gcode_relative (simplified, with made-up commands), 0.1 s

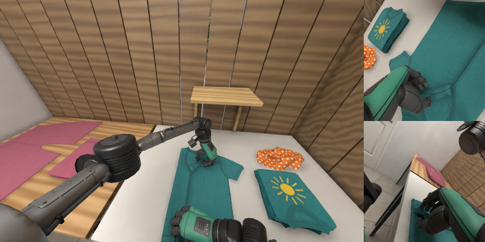R 260 42 832, 7 36 -93, 21 91 37, 23, tips 15 28 124, 21 65 125, 4 66 125, -12 66 122, -28 68 109. L 550 -13 837, 15 36 -92, 35 85 39, 22, tips 15 -28 124, 21 -65 126, 4 -65 125, -13 -66 122, -28 -68 109. Base. Camera 136 14 1342, 83 13 -54, 15 -99 -2

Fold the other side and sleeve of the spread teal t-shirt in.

T1 G91 G1 X-0.8 Y-3.7 Z-0.4 A-2.1 B0.4 C0.1 S23.0
T2 G91 G1 X-2.3 Y-4.7 Z-1.2 A-2.5 B0.9 C0.6 S22.3
